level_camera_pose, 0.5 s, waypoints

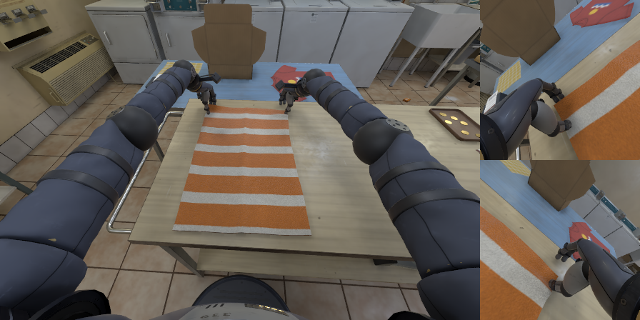R 198 455 687, -6 99 13, -12 -14 98, 47, tips 16 15 124, 25 76 126, 6 79 125, -10 40 64, -21 39 58. L -131 456 687, 8 100 -2, -20 0 -98, 47, tips 15 -14 124, 24 -77 126, 6 -77 125, -10 -40 62, -22 -39 56. Base. Head 3 50. Camera 1336, 0 77 64, 100 0 0
R549614422494599513488486598047t500500500i500500500m500500500r500500500l500500500 L467614422508600498480500402047t500500500i500500500m500500500r500500500l500500500 B500500500 E500500

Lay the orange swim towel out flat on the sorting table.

R549613423495599513488486598058t499493499i499505500m500501500r500500501l500500502 L467613422508600498480500402052t500502500i500497500m500496500r500500504l501500503
